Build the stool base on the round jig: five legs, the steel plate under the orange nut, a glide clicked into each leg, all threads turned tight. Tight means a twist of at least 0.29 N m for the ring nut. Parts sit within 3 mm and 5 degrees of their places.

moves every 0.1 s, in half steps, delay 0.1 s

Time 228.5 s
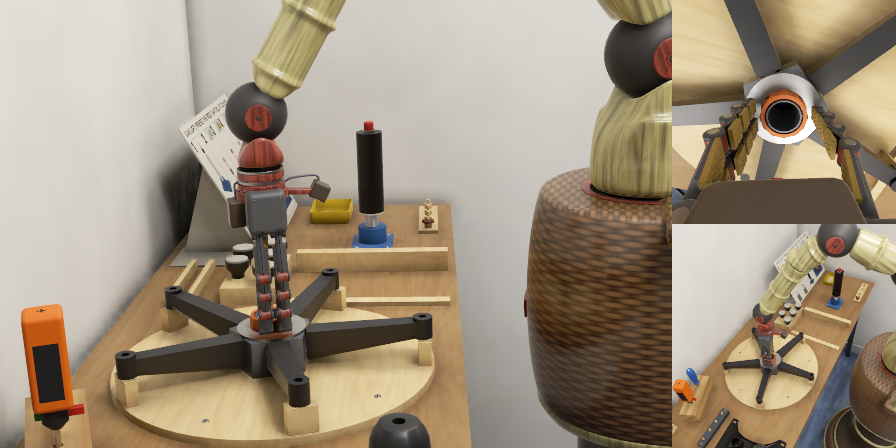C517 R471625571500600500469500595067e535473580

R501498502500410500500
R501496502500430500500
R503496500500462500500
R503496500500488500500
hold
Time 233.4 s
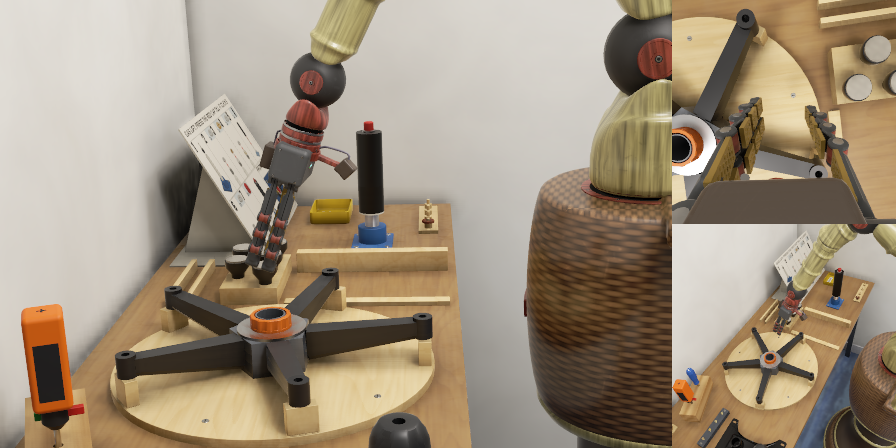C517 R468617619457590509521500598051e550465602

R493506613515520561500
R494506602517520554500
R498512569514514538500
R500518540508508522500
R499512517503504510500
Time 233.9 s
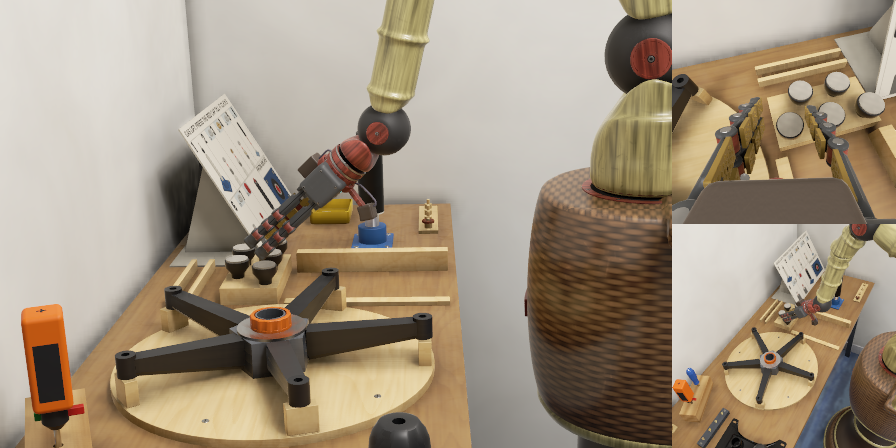C517 R467620641428565525533500594051e548476612

R501504504503502503500
hold
hold
R502516499
R502536499498502501500
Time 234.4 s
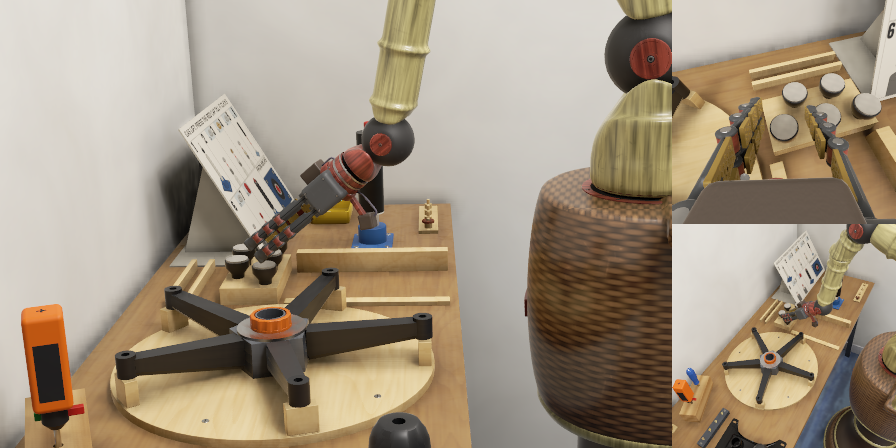C517 R466622642428564527534499594051e546479613

R502542499
R502534499
R503522500500500500500
R506514500499500498479
R501504502
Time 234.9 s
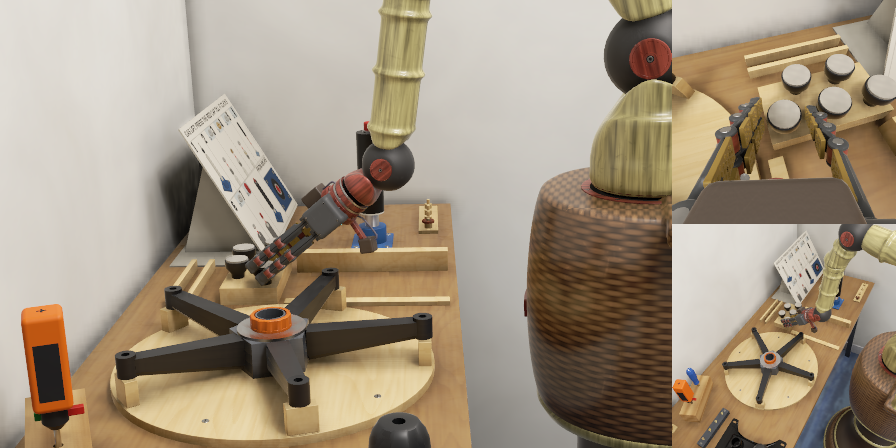C517 R466631641428564527535500594051e542486614

Re462502511
R503500500
hold
hold
R503496500
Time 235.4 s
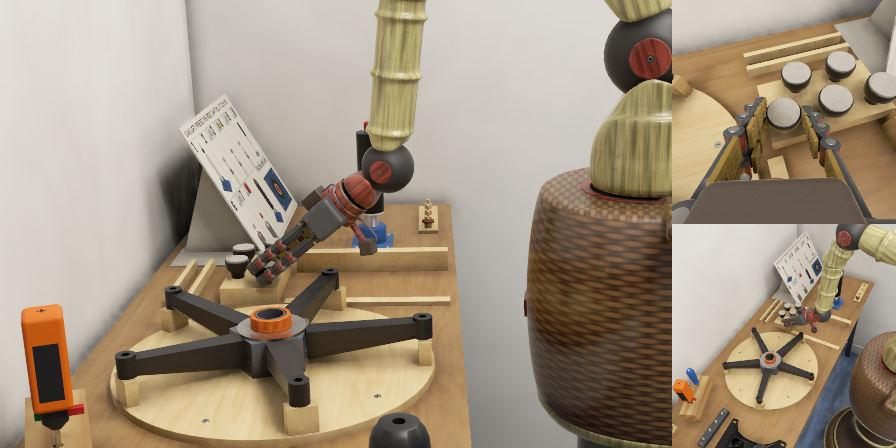C517 R466632642428564527535500594040e539486615

hold
R500492500
R500474500
R503452500
R502424496
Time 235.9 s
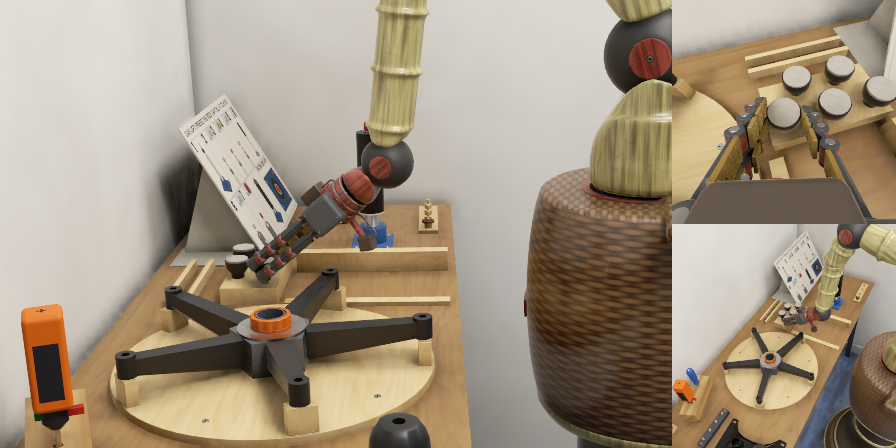C517 R466627641428564527535500594040e542482614

R497408487500498500500
R485412460500492500500
R473432431500488500500
R462460406501484502500
R457484393501480502500
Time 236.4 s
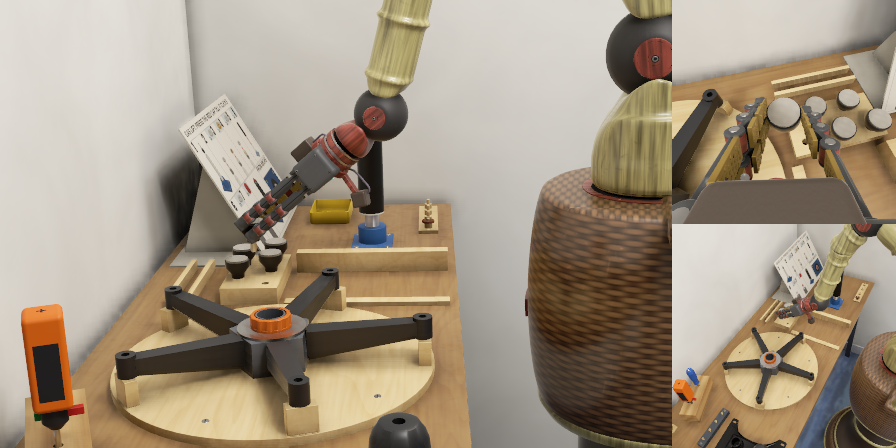C517 R461609628426564521527500596040e551468604

R456498386498478501500
R456500386498478501500
R459500386498478501500
R460498387498478501500
R460498387498478501500
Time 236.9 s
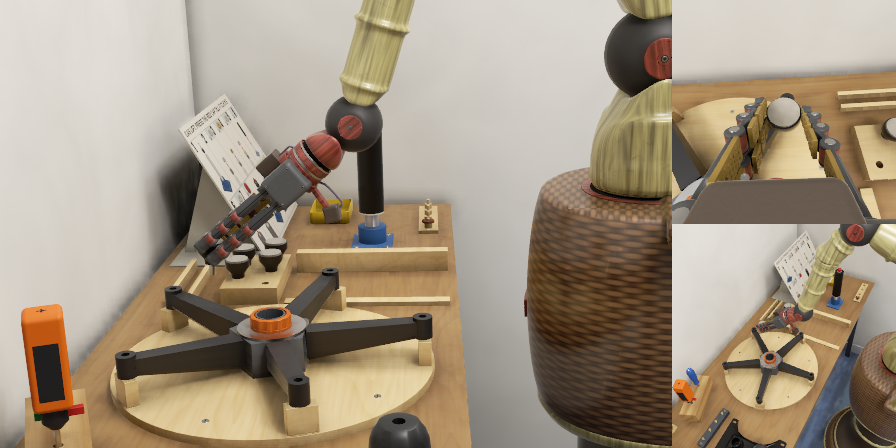C517 R449609600423564509511499599040e546470594

R459498386498478501500
R459500386497478500500
R459500386497478500500
R457498387498478501500
R458498389498478501500
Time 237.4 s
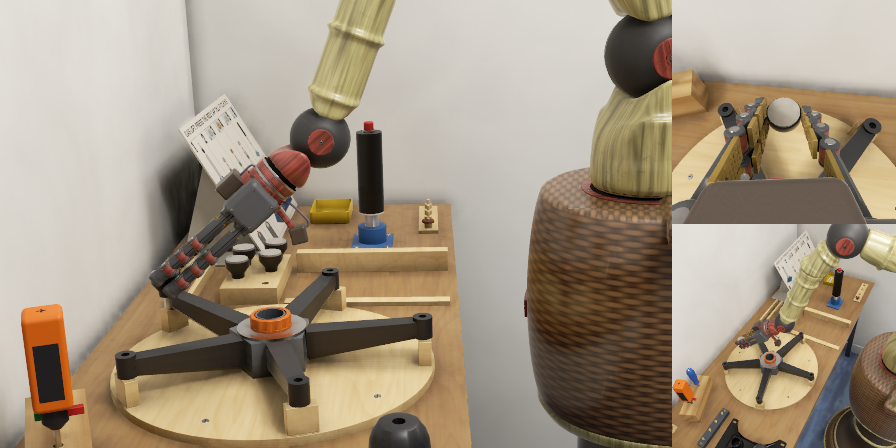C517 R436610566423564492490500599040e540475579

R462498396498480501500
R468500412498484501500
R479508441500488500500
R490516469
R498512491498496501500
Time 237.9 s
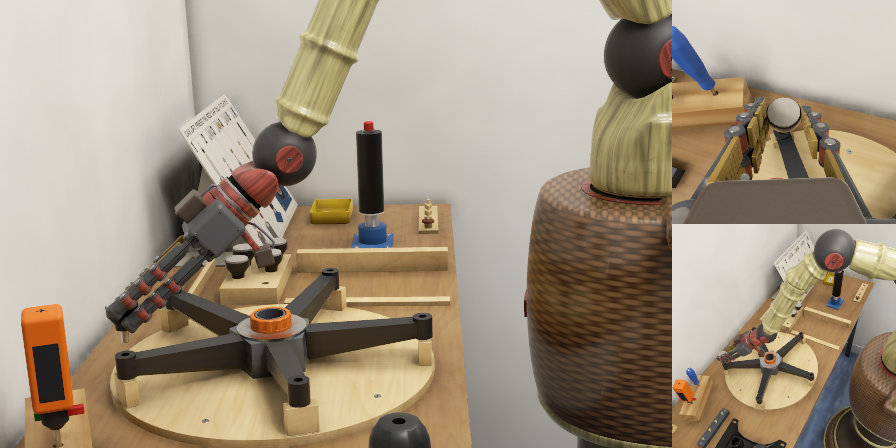C517 R428613545425564483478500597040e535480572

R502504499
hold
hold
R504498502
R504500502
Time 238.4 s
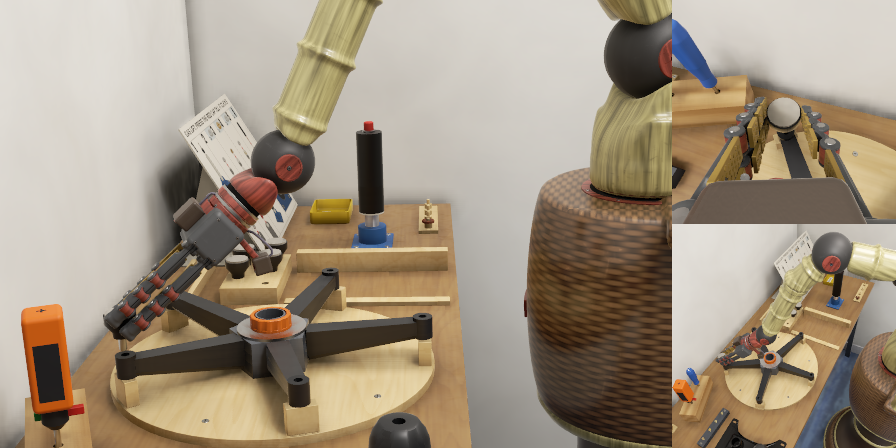C517 R428614545425564482476500597040e534481572

R503504503
R503504503
R504504502
R503506500
R503518500
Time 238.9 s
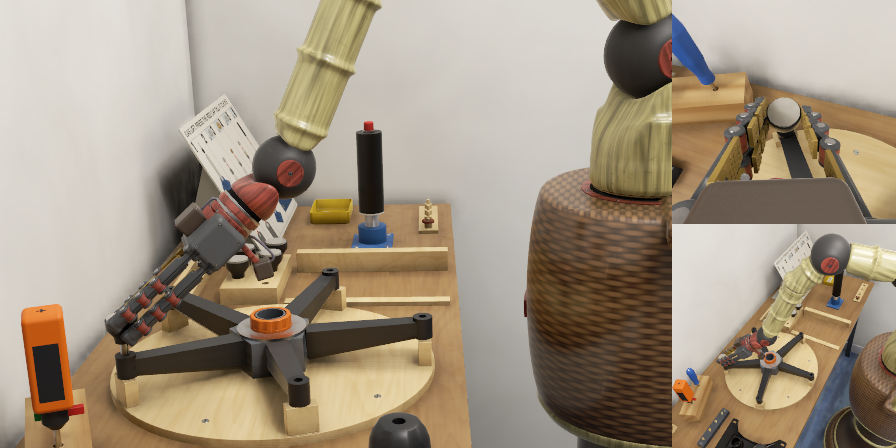C517 R428616545425564482477500597040e534482571

R501532502
R501538502
R503534503
R503536500
hold
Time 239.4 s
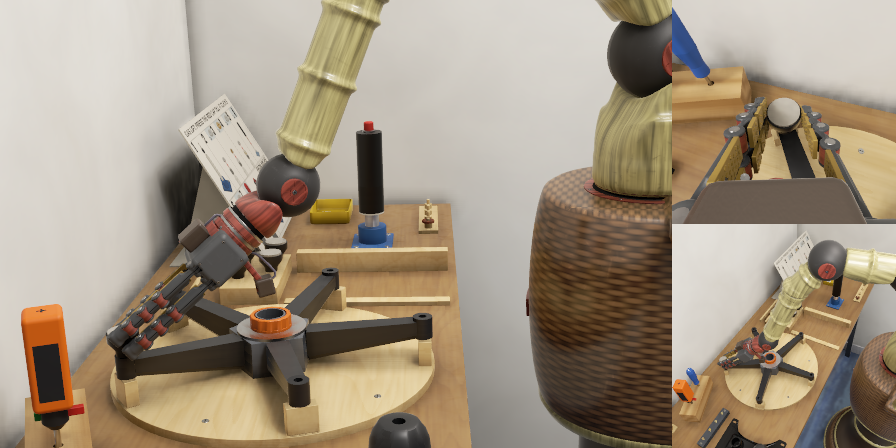C517 R428620545423561481477500597040e530488571

hold
R504520502502500493500
R503504500
R503492500
R503482500
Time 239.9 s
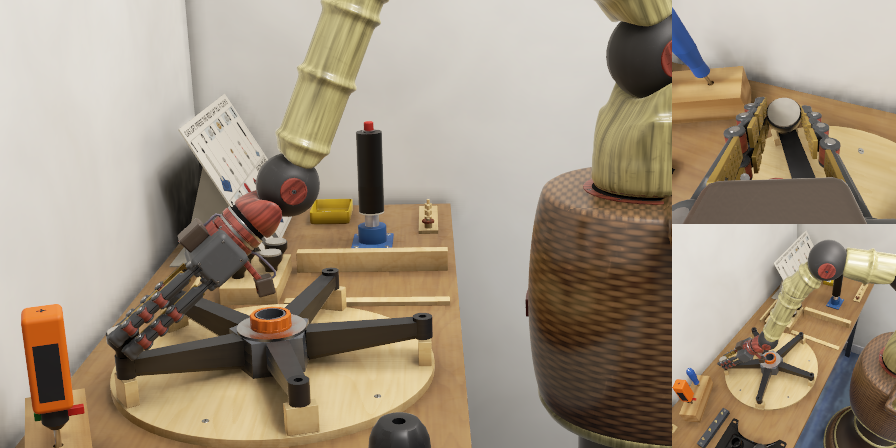C517 R428620545424563482476500597040e531486571

R503480500
R501480502
R501482502
hold
R500486500
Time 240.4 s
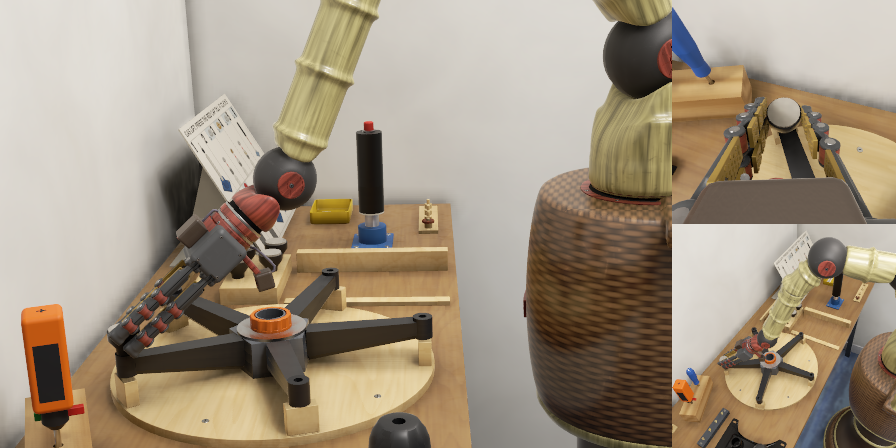C517 R428619545425564481476500597040e532485571

R500494500
R500500500501502502511
R500502500
hold
hold
hold
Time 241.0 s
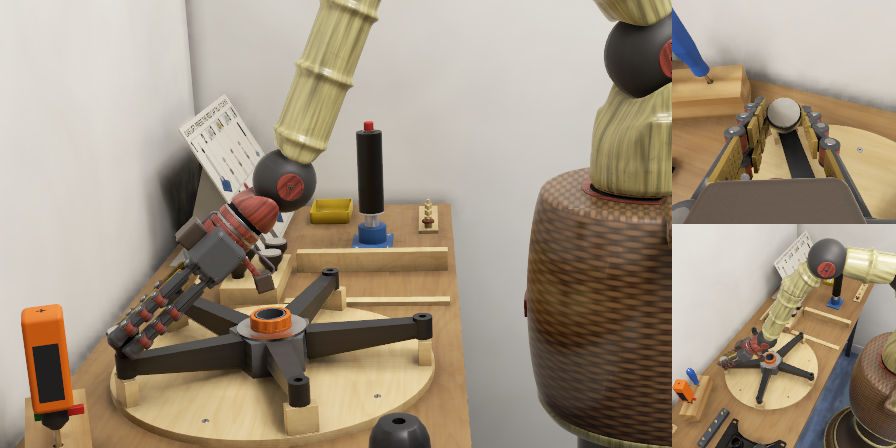C517 R428620545425564482477500597040e531485571

hold
hold
hold
R503492503
R503472503
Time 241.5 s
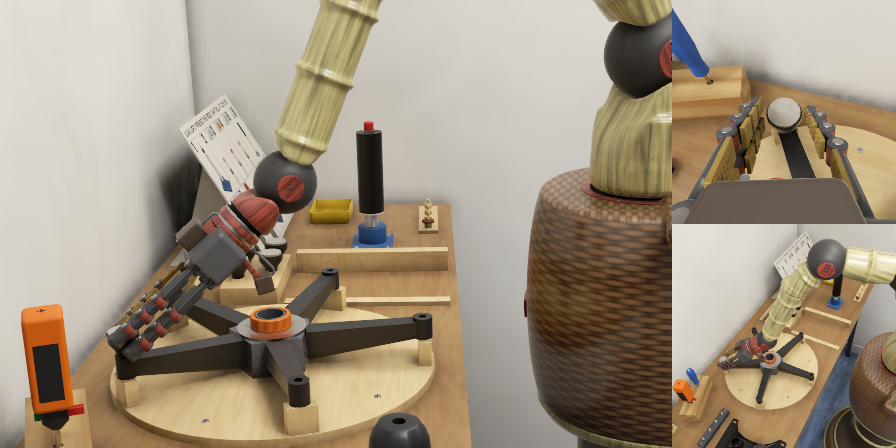C517 R428620545425563482477500597051e532485571

R503446503
R502418506
R507406518500502500500
R514426554500506500500
R522460591500510500500
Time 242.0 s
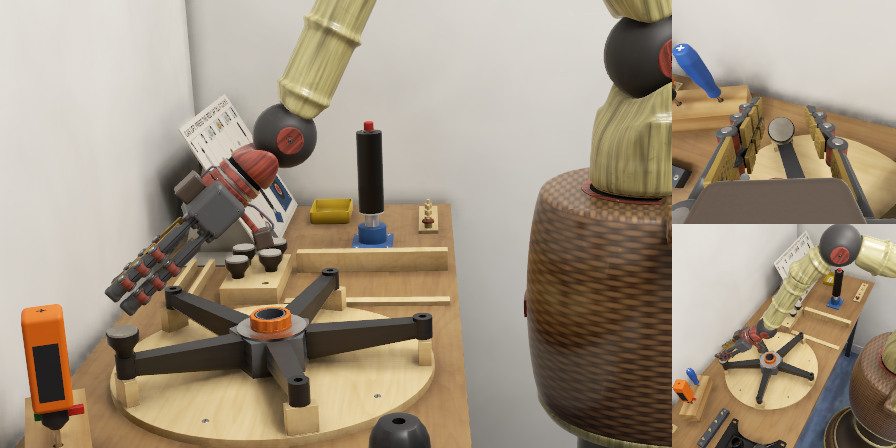C517 R429603548424563483478500598051e539475573

R527494616499514498500
R528512623500516500500
R529522625500516500500
R529522625500514500500
R531522626500516500500
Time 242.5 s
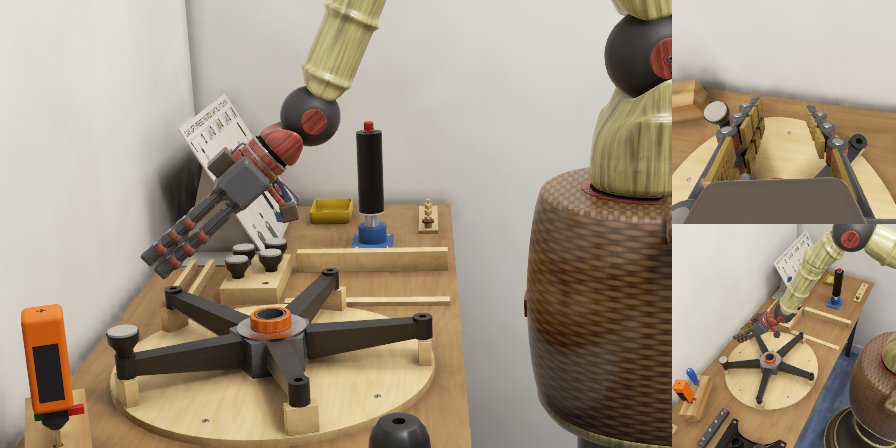C517 R437604582423563493491500600051e544470589

R532522625500516500500
R531520623501516502500
R531522623503516500500
R532524625502516499500
R529522625502516499500
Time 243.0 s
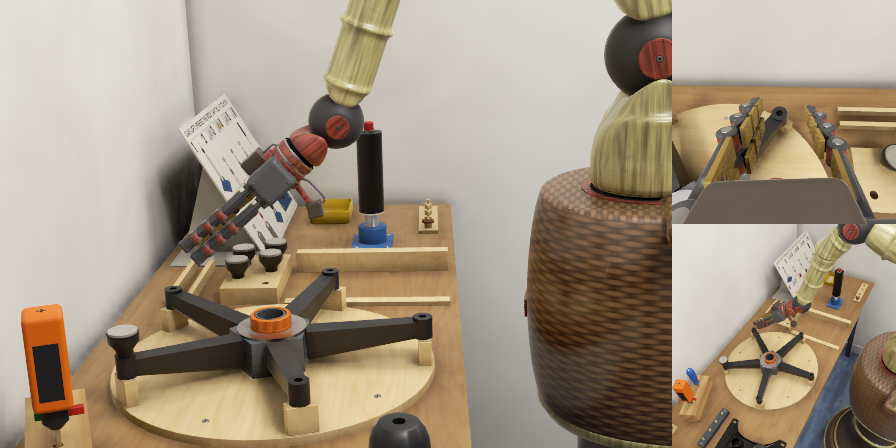C517 R445611615423564504505500600051e543473604

R531520623500516500500
R530520622500516500500
R529520615502516499500
R526518601503514500500
R518520568501510502500
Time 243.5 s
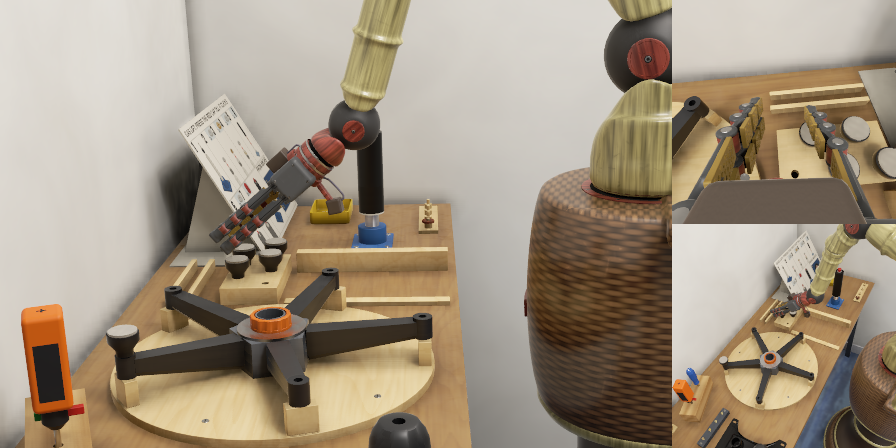C517 R452617644424564513517500599051e544477617

R511524535
R503516513
R503504503502502499500
hold
hold
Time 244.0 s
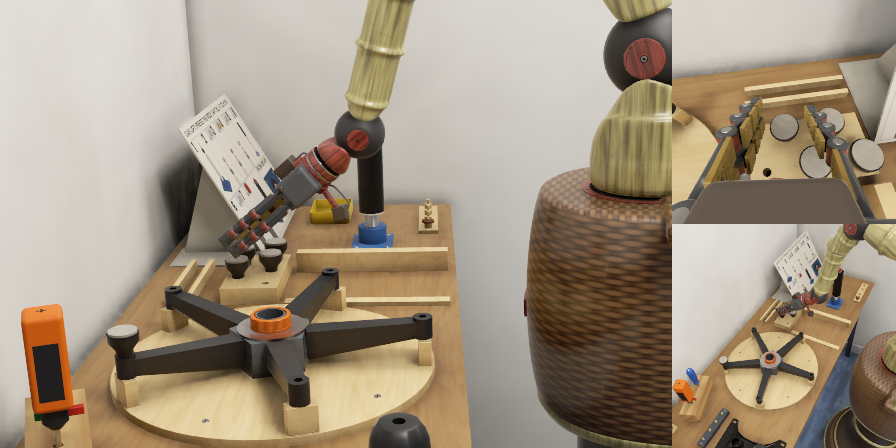C517 R454621651425564516520500598051e543481623

hold
hold
R500516500
R500534500
R501540502
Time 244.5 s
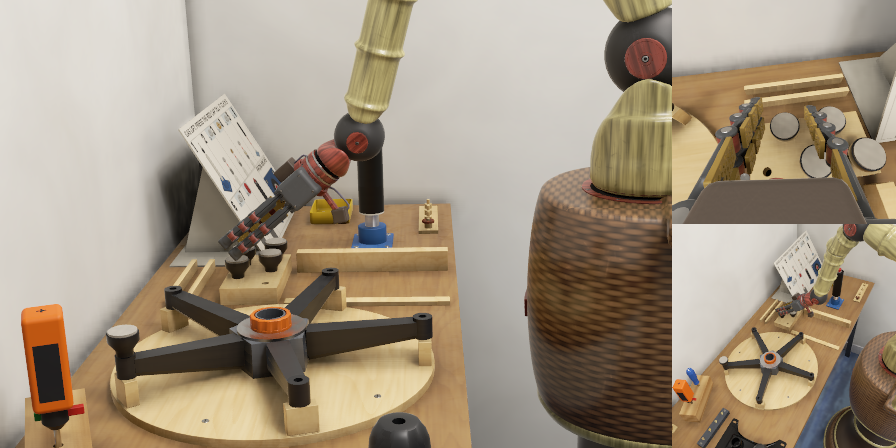C517 R454624651425564516521500598051e542482623

R501532502
R503522500
R504512499498500501479
R502504499
hold
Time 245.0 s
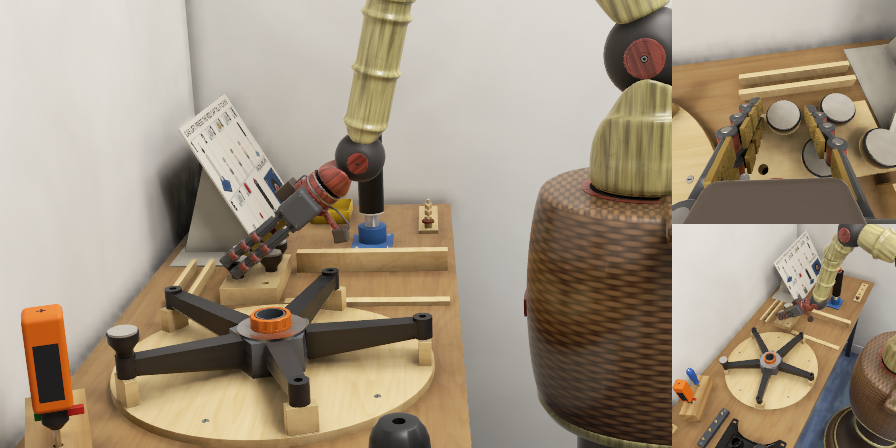C517 R454631652424564516521501598051e538489625

hold
R503498500
hold
hold
hold
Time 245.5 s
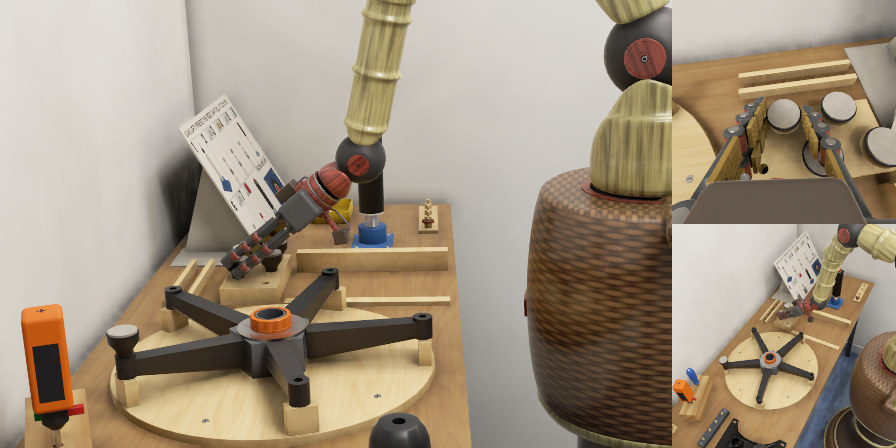C517 R454632652424564516521501598040e538489625

R502494499
R502476499
R500452500
R500424497
R497408487500498500500
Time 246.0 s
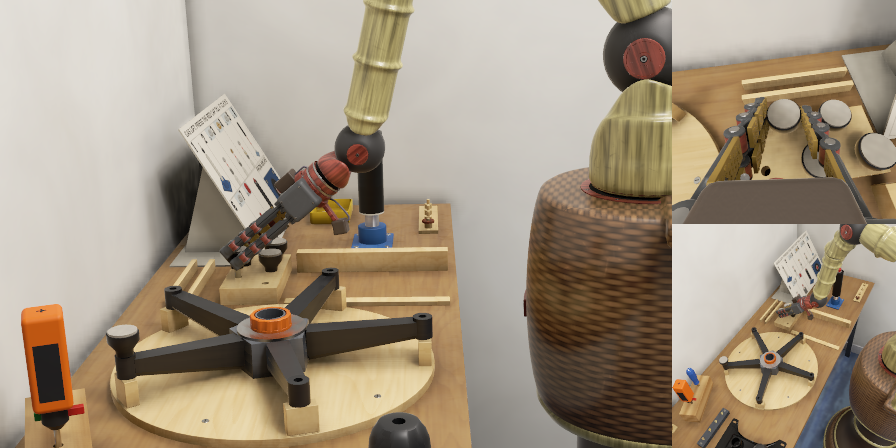C517 R454625651424564516521501598040e540486624

R483412462501496502500
R470432434500496500500
R458462407500494500500
R454486393500492500500
R454500390500492500500
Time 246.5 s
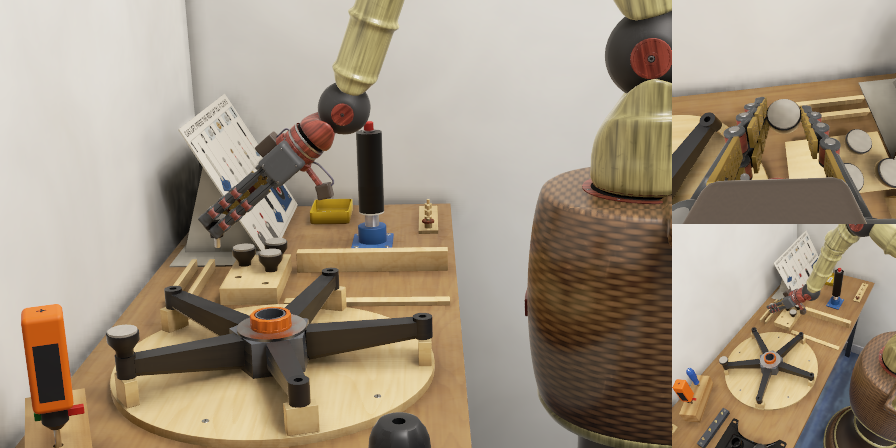C517 R445609632424564513516500599040e545473609

R455502391500492500500
R460502400498492501500
R467502415498492501500
R478510443498494501500
R488516471
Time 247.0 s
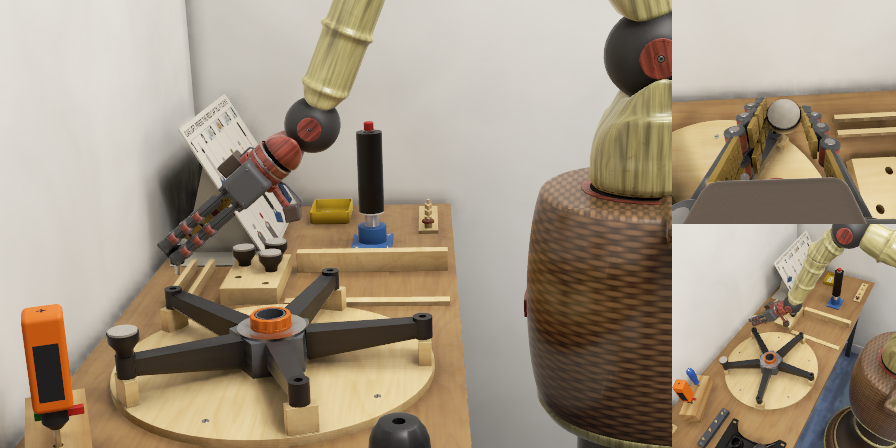C517 R435611609423564508511500599040e540475599

R499514490
hold
hold
hold
R501496502
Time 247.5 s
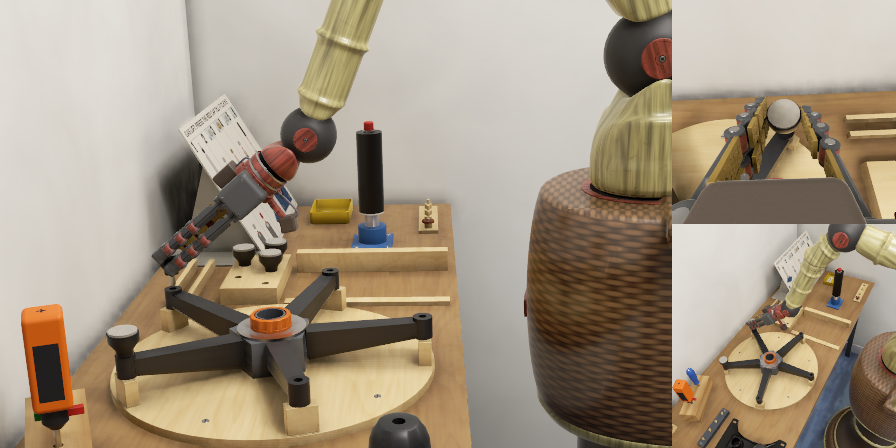C517 R434613606423564507510500599040e537478597

hold
R501498502
R503500503
R503502503500498503500
R501502502
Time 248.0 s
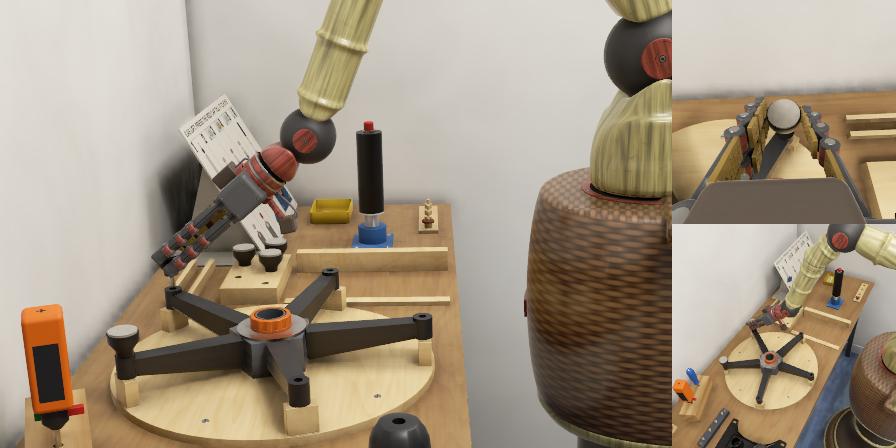C517 R433614606423563507510500600040e537478597

R503504500
R503504500
R503512500
R501524502
R501536502
